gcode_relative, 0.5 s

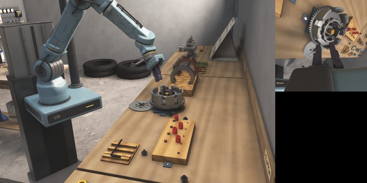R 520 310 110, 54 -13 -83, 81 -19 55, 20. Base. Camera 1305 -438 460, -73 59 -35, 64 77 -5

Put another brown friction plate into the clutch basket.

G91 G1 X-0.3 Y0.6 Z1.6 A1.1 B2.8 C-0.1 S20.0
